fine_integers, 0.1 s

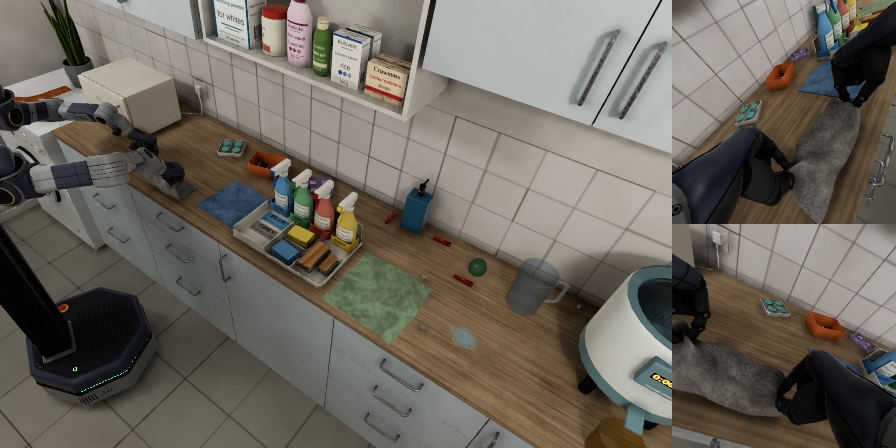R 537 -35 94, -5 23 -97, 97 26 1, 0, tips 12 40 124, 16 54 125, 7 45 63, -10 43 56, -22 42 51. L 502 139 104, -2 -17 -99, -99 15 0, 0, tips 16 -38 123, 16 -57 124, 7 -45 62, -10 -43 56, -22 -42 51. Base. Camera 334 -1471 1197, 41 58 -70, 85 -52 7
53734,-3482,9407,-17981,-23378,-2308,0,1216,3959,12393,1625,5412,12538,677,4465,6279,-1037,4273,5584,-2182,4159,5113,50207,13881,10443,19579,-22843,1745,0,1622,-3750,12274,1633,-5704,12420,667,-4480,6250,-1044,-4298,5633,-2191,-4199,5139,0,0,0

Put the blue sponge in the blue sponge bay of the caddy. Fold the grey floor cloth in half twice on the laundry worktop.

53754,-3316,9233,-17980,-23375,-2315,0,1648,5306,11931,1895,4104,11994,673,4444,6340,-1053,4243,5594,-2133,4133,5138,50371,14090,10114,19525,-22879,1737,42,1651,-4497,12051,1744,-4864,12112,664,-4491,6256,-1065,-4327,5612,-2149,-4175,5209,1,-11,1
